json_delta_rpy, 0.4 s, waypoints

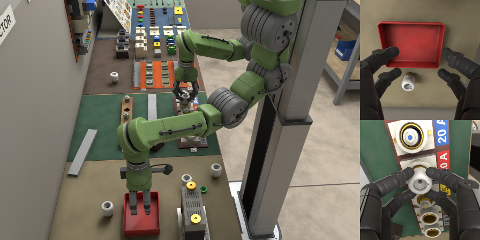R 260 -125 80, -1 0 -100, -99 16 1, 15, tips 19 -15 146, 18 16 146, -18 14 145, -18 -14 145. L 440 417 112, 0 0 -100, 0 100 0, 61, tips 19 38 147, 18 -38 147, -18 -38 146, -18 38 147. Base. Camera 392 1032 927, -7 -76 -64, -100 8 2

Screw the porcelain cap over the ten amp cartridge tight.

{"right": {"position": {"x": 0.1, "y": 0.3, "z": -0.4}, "rotation": {"roll": 0.0, "pitch": -0.5, "yaw": -10.8}, "grip": 0.00, "thumb": {"thumb_x": -1.2, "thumb_y": 8.0, "thumb_z": -3.0}, "index": {"index_x": 0.0, "index_y": -14.6, "index_z": -5.6}, "middle": {"middle_x": 0.0, "middle_y": -12.5, "middle_z": -4.7}, "ring": {"ring_x": 0.0, "ring_y": 11.9, "ring_z": -4.9}}, "left": {"position": {"x": -0.1, "y": 0.0, "z": 0.0}, "thumb": {"thumb_x": 0.0, "thumb_y": 0.2, "thumb_z": 0.0}, "index": {"index_x": 0.0, "index_y": -0.1, "index_z": 0.1}, "middle": {"middle_x": 0.0, "middle_y": 0.2, "middle_z": 0.3}, "ring": {"ring_x": 0.0, "ring_y": 0.5, "ring_z": 0.2}}, "base": {"forward": -0.2, "left": -0.2, "turn_left": 0.0}}
